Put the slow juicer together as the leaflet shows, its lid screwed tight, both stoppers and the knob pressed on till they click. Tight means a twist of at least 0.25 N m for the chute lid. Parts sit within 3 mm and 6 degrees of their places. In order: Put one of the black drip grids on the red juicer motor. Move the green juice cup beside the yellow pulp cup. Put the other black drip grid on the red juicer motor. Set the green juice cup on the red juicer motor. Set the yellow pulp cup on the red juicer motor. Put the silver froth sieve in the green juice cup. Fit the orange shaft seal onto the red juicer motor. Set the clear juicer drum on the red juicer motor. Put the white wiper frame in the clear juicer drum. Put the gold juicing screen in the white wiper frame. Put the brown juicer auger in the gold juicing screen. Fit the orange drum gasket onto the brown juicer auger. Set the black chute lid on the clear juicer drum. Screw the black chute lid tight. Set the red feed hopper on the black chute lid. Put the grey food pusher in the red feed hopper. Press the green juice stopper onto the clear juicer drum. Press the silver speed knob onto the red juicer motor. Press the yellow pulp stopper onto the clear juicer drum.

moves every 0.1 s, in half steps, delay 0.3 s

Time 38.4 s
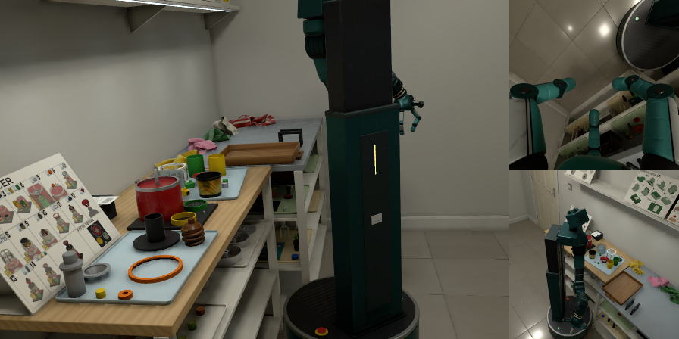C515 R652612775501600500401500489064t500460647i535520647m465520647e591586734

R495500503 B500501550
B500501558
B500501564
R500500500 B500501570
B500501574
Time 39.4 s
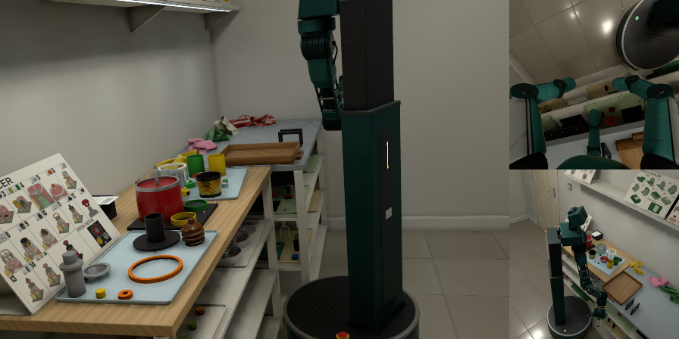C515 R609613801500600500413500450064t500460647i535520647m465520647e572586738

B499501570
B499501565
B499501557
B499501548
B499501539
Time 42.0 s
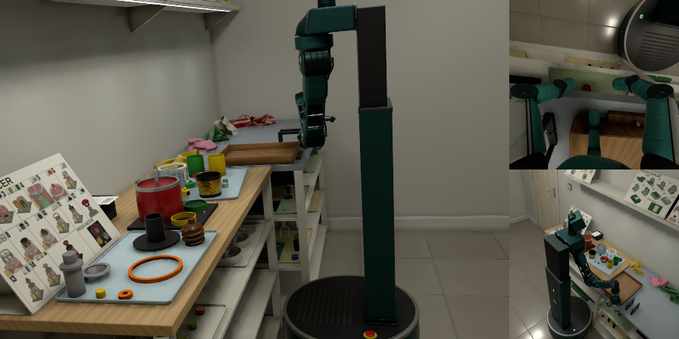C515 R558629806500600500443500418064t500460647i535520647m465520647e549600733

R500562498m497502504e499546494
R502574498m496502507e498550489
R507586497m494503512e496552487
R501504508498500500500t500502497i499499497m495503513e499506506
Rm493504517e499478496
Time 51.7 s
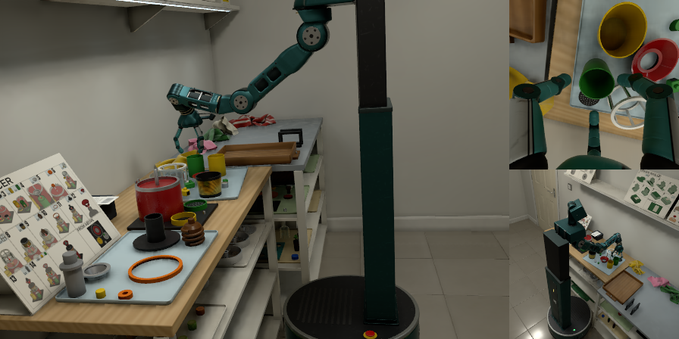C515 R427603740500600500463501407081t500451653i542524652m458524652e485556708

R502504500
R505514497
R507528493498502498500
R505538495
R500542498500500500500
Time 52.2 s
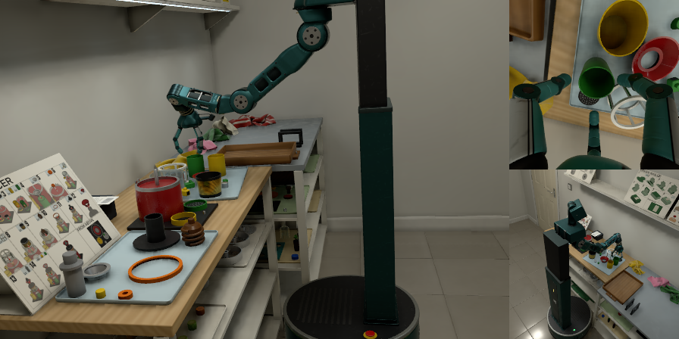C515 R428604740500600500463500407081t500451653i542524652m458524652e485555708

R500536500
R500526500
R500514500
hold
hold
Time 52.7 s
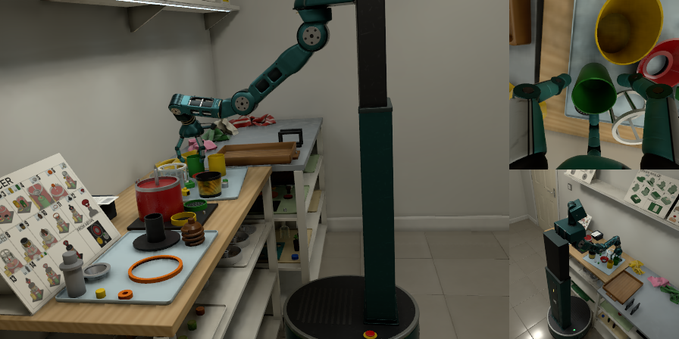C515 R428614739501600500463500407081t500451653i542524652m458524652e486557707

Ri499500500m501500500
Rt500505500i496498500m504498500
hold
Rt500505500i496498500m504498500
Rt500505500i496498500m504497500
Rt500506500i496498500m504497500
Rt500506500i496498500m504497500
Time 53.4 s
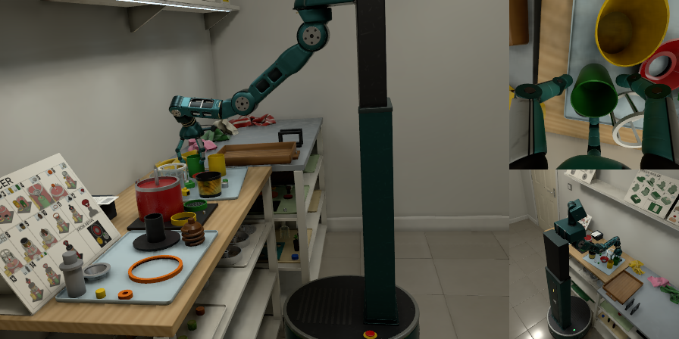C515 R428615739500600500463500407075t500455653i540523652m460523652e486557707

Rt500506500i496498500m504497500
Rt500502499i499499500m502499500
Rt500507498i492496498m508495498
Rt500512496i486492496m515492495
Rt500515496i482490495m518490494
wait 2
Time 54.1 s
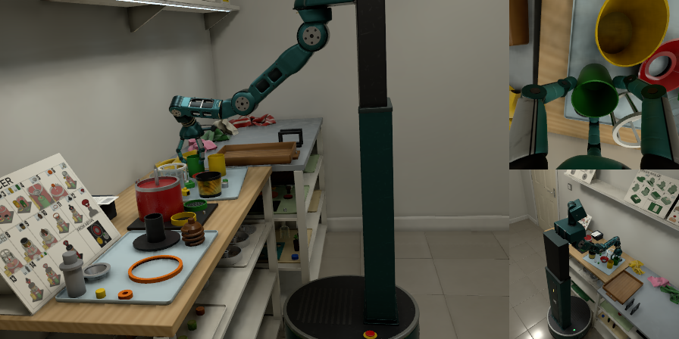C515 R428615739500600500463500407064t500461653i535520652m464521653e486557707

hold
R500498500
hold
R500484500500500502500
R500464500501500504500
R501442492503494507500
R502422480504486509500
R505420462503472507500
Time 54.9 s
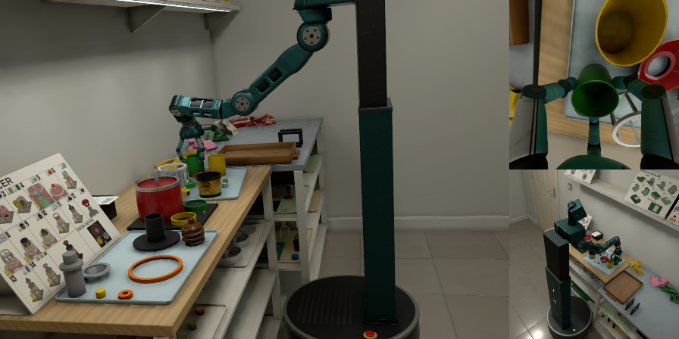C515 R428614739500600500463500407062t500463652i535520652m466520652e486557707

R511432441502458498500
R527458422501452494500
R547484411501450496500
R571508415500454498500
R588522431502460502500
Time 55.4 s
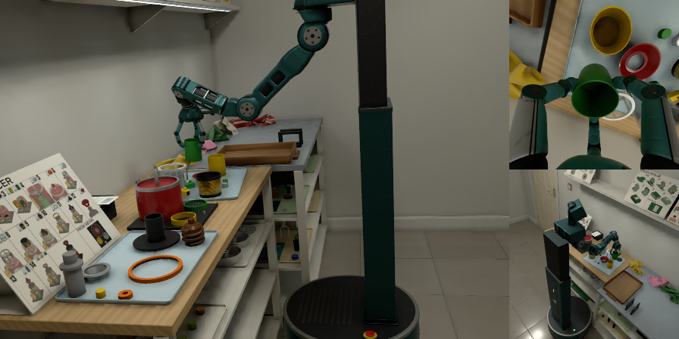C515 R429595731495600502482501402062t500463652i535520652m466520652e490562702

R598530463501468504500
R606534497502478502500
R596542522500488498500
R575552532499494492500
R544554524498498489500
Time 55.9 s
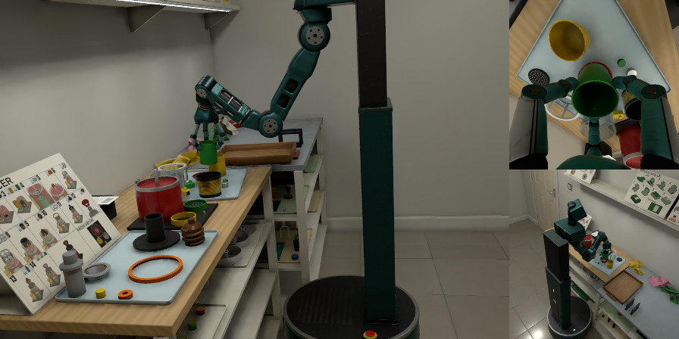C515 R449597712493600502522503403062t500463652i535520652m466520652e510579693

R520550514498500489500
R505532505
R502512500498500498500
hold
R500500500
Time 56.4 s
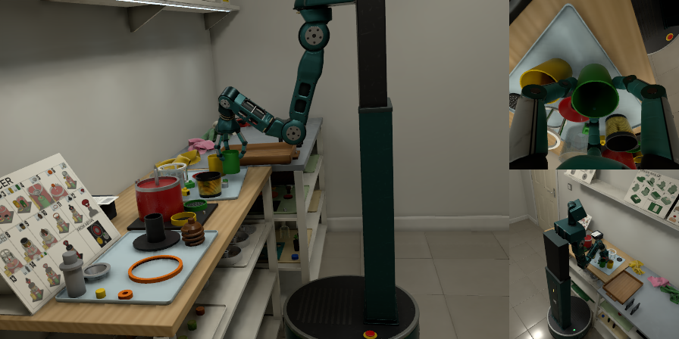C515 R466610717499600501528501404062t500463652i535520652m466520652e528586694

hold
R500502500
R500506500
R500508500
R500508500
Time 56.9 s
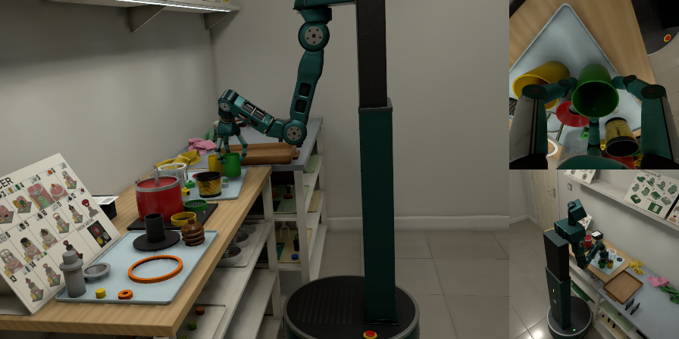C515 R466611717500600500528500404062t500463652i535520652m466520652e529586695

R500508500t500513496m517492495
R500506500m517492495
R500506500m517492495
R500506500m517492495
Rm517492495
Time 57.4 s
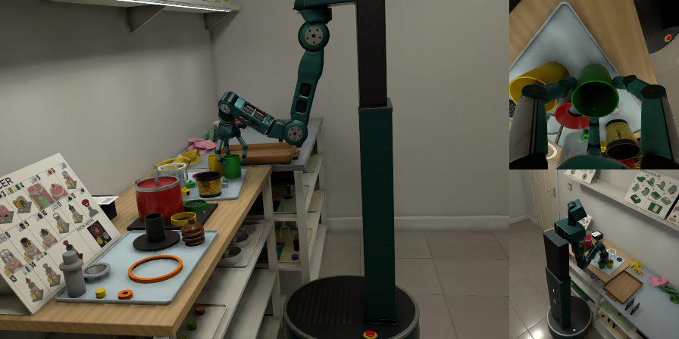C515 R466613717500600500528500404062t500463652i535520652m466520652e530586694

Rm517492495
R500500500m517492495
Rm517492495
Ri483491495m516492496
Rt500506498i492496498m508496498
Rt500499500i500500501m500500501
Ri501500500m499500500
Rt500499500i501501500m499501500
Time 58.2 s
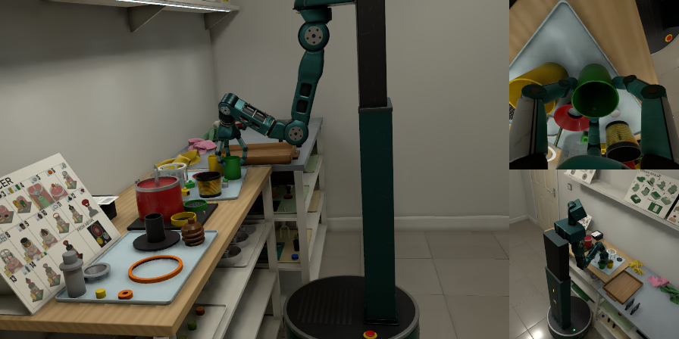C515 R466615717500600500528500404062t500463652i535520652m466520652e530586694

Rt500498500i501501499m498501499
Rt500497500i503501500m497502500
Rt500492500i506503500m494503500
Ri505503500m496502500
Ri503502500
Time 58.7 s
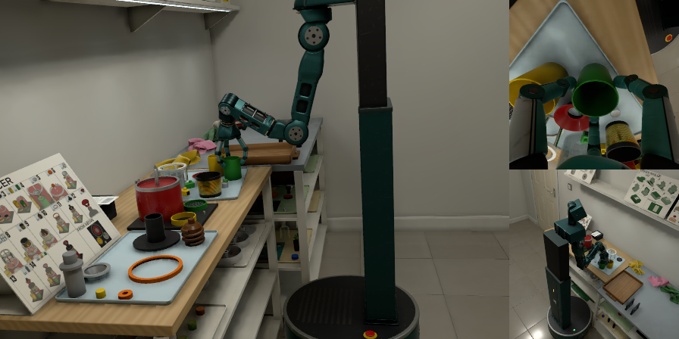C515 R466615717500600500528500404067t500460652i537521652m463521652e530586694

hold
hold
R500476500
R500454500
R498448500
R491454502
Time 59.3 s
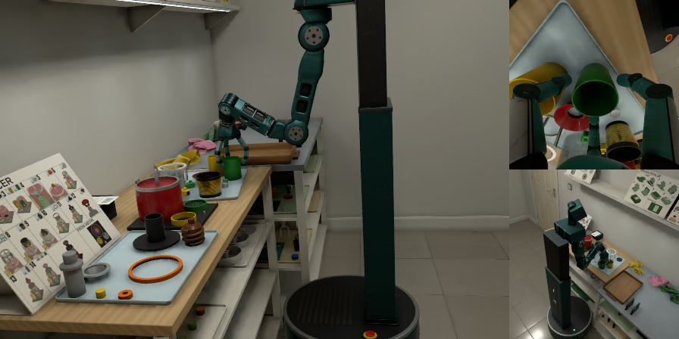C515 R466615717500600500528500404079t500452652i542524652m459524652e530586694

R469468513500498500500
R443480522500496500500
R415482533500496498500
R395478540500494500500
R390474543502494502500
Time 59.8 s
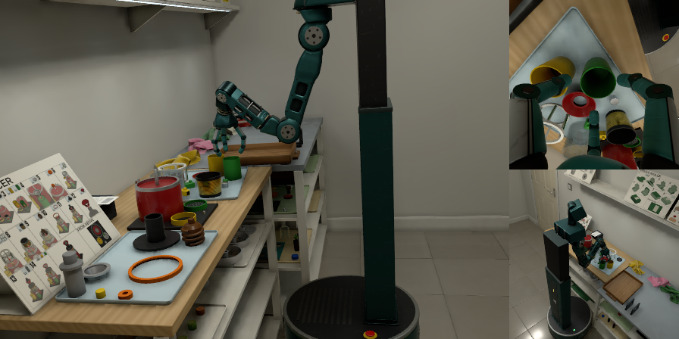C515 R464603718500600500529500404079t500452652i542524652m459524652e522584696

R399476540502494502500
R421482530
R447488521500498502500
R474494509
R491496502
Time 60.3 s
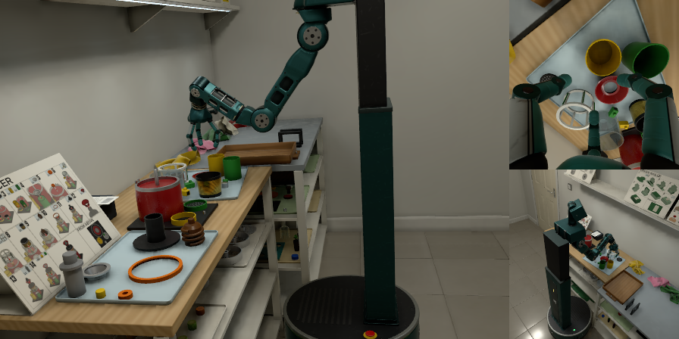C515 R437597729501600500534500406079t500452652i542524652m459524652e500572702

hold
R500500500
hold
Rt500494502i504503502m495503502
Rt500483503i515508503m485509503
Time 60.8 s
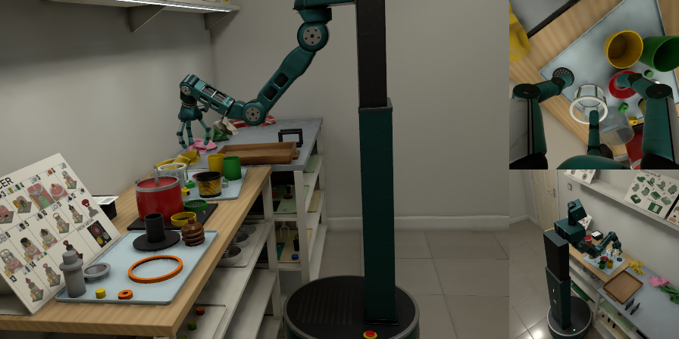C515 R430595732500600500535500406079t500452652i542524652m459524652e494567703

Rt500472501i524514501m475514501
Rt500473499i526515498m474515498
Rt500481497
Rm491505498
Rt500495499
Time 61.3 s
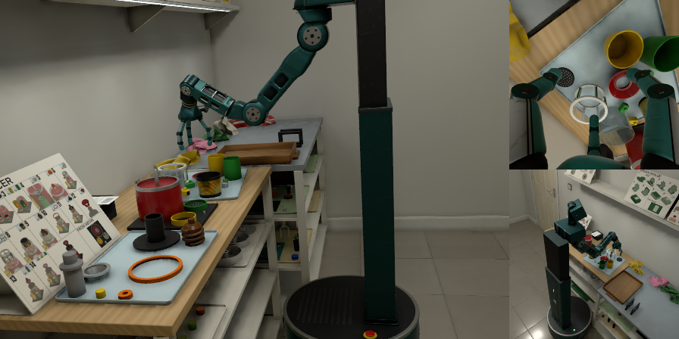C515 R430596732500600500535500406122t500430655i560534655m441534655e494567703

hold
Rt500499500
hold
R500498500
Re496508499
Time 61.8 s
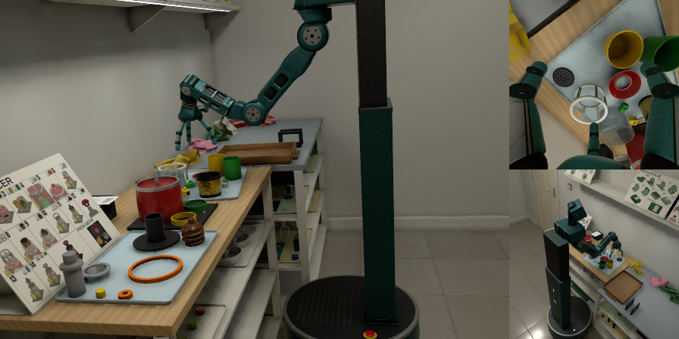C515 R430596732500600500535500406148t500415652i572542652m427542652e494567703

Re492516501
Re489520502
Re487520502
Re487522502
Re486524501
Re485522503
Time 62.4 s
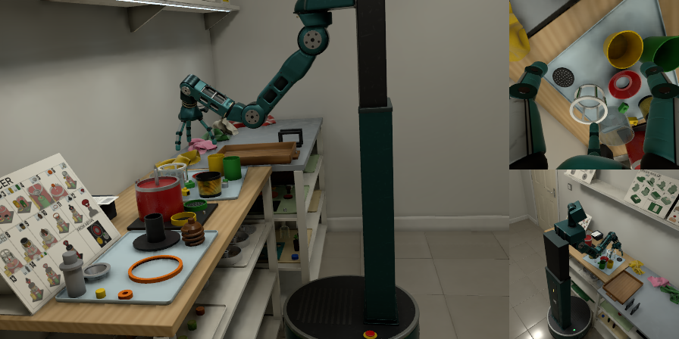C515 R430596732500600500535500406148t500416652i573542652m427542652e493570704

Re486520501
R500500500e487518502
Re489516502
hold
R500500500
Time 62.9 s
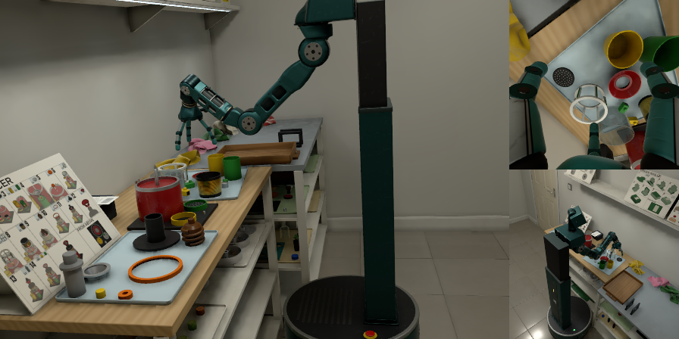C515 R430595732500600500535500406148t500416652i573542652m427542652e489576704

hold
hold
hold
R482506507t500504500i497498500m503498500
R465512516t500509500i492495500m508495500
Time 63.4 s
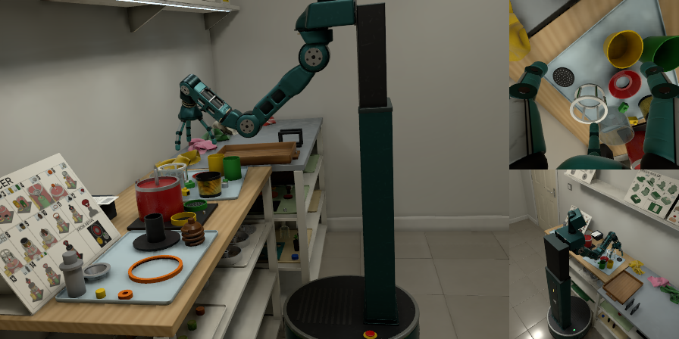C515 R430595732500600500535500406148t500416652i573542652m427542652e488578705

R447520525t500512500i490494500m510494500
R436528527t500510500i490494500m510494500
R432536528500504502500t500507500i490494500m510494500
R434540526502506502500t500505500i490494500m510494500
R446544518t500505500i490494500m510494500
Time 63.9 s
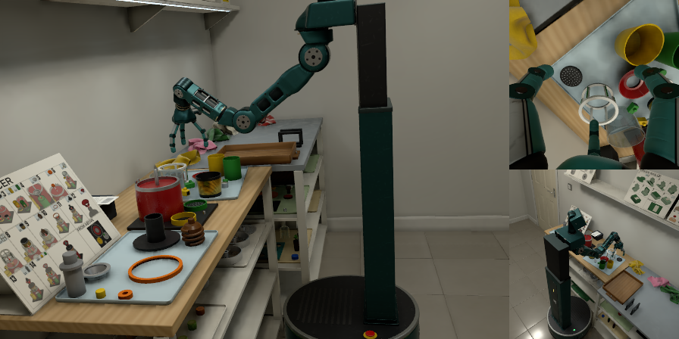C515 R422599735501600500535500406131t500426653i563537653m436537653e485574706

R457550510502500502500t500506500i490494500m510494500
R473560505500488502500t500508500i490494500m510494500
R483564503500476502500t500509500i490494500m510494500
R493556503502476502500t500509500i490494498m510494498
R498542502502482502500t500509500i491495495m509495495
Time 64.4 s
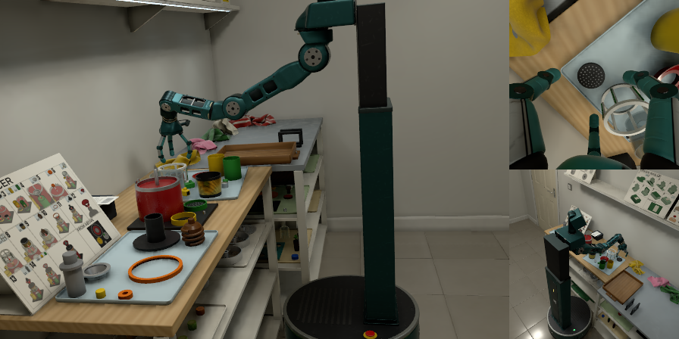C515 R407611740501600500534500406101t500436653i549528653m451528653e477561709

R500524500t500508500i496498498m504498498
R500508500t500509500i497498497m503498497
Rt500509496i499500500m501500500
R500500500t500503499i494496497m506496497
Rt500501501i500500499m500500499
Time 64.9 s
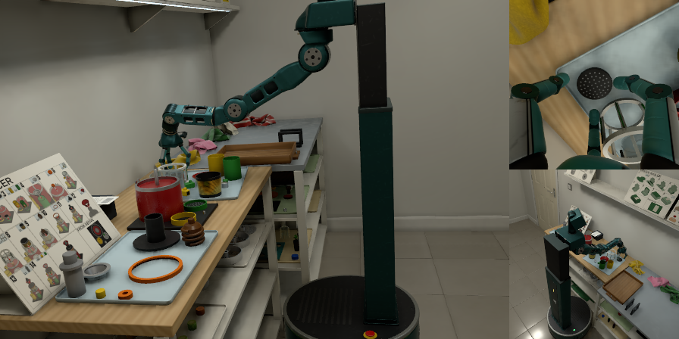C515 R406622741500600500548500412073t500450653i536521649m464521649e478563710

Rt500503499m500500499
Rt500508498i496498500m504498500
Rt500502497i501501500m499501500
Rt500501500i498499499m502499499
R500502500t500504500i494497498m505497498
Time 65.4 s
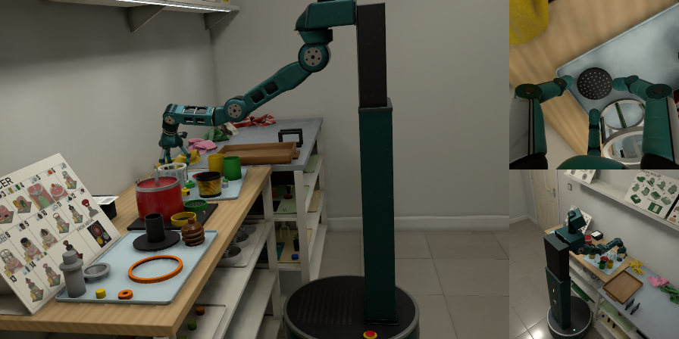C515 R406622741500600500548500412065t500457651i534520648m466520647e478563710

R500514500t500500498i502501500m498501500
R502526498
R502528498
R500524498
R500520500
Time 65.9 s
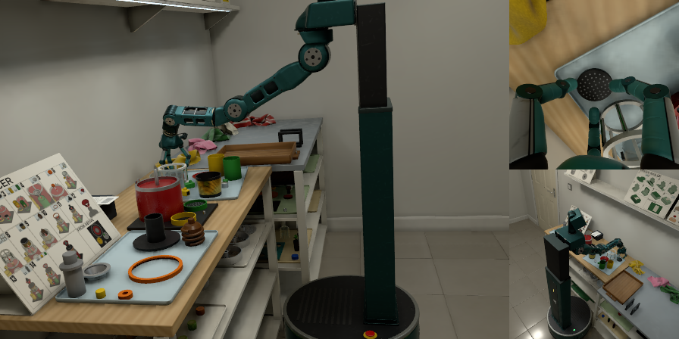C515 R406625741500600500548500412057t500462649i531518647m469518647e478563710

R500516500
R500508500
hold
R500506500
hold
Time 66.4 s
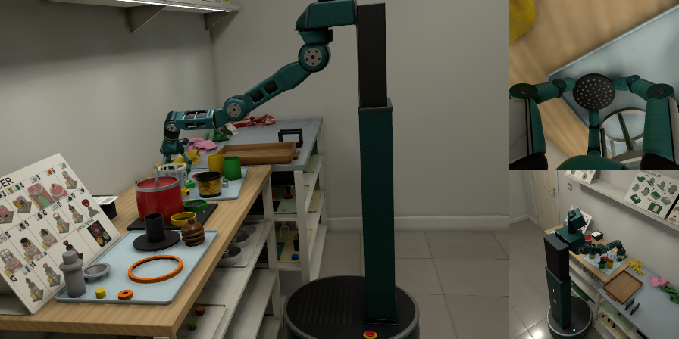C515 R406630741500600500548500412065t500459648i535520647m465520647e478562710

hold
Rt500506498i494497499m505497499
Rt500516494i482489493m518490493
Rt500525490i471483486m529483486
Rt500522492i473485488m526485488
Rt500512496i480489492m519489492
R502510498498500498500t500513495i480488492m520489492
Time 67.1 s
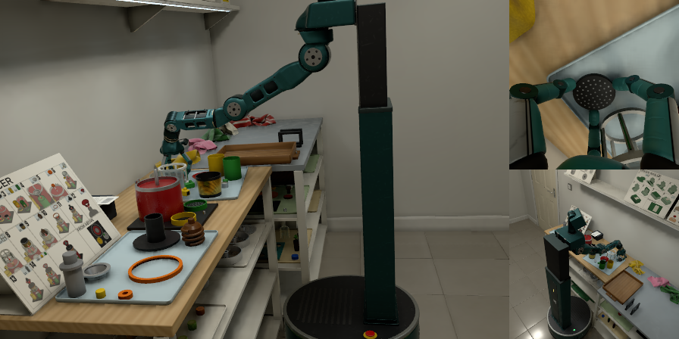C515 R406630741500600500548500412062t500461647i534520647m466519647e478562710

Rt500514494i479488491m521488491
R502510498t500516493i478487490m521488490
R502508498i477487489m522487489
R502506498t500517492
Rt500518492i476486488m524486488
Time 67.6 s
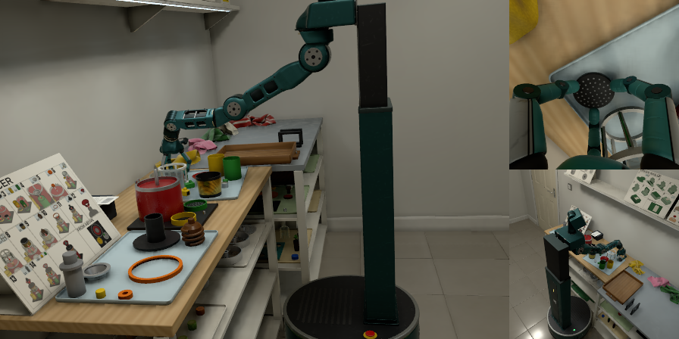C515 R406629741499600501548501412054t500466645i531518646m469518646e477562710

R502504500t500519491i475485487m525485487
R502502498
Rt500521490i473484486m526484486
R502500500i473483485m527484485
R502496500
R502492500
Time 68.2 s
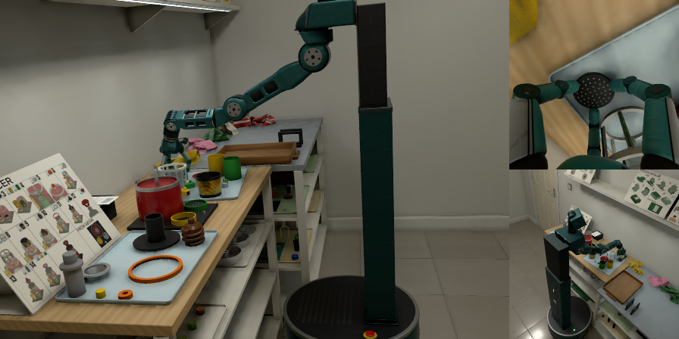C515 R406629741500600500548500412054t500466645i531518646m469518646e478562710

R500488500t500522489i472483484m527483484
R500486500
R500484500i472483485m527483485
R500486500
R500492500i472483485m527483485
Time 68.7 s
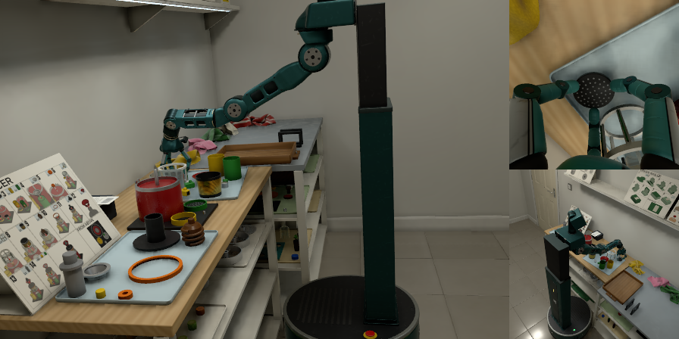C515 R406627741500600500548500412054t500466646i531518646m469518646e478563710

Ri472483484m527483485
Ri472483484m527483485
Ri472482484m527483485
R502496500500502500500t500520490i474483486m525484487
R513484506500506500500t500517492i478485489m522485489
R526470511500510500500t500515493i480487490m519487491
R546456515t500514494i482488492m517488492
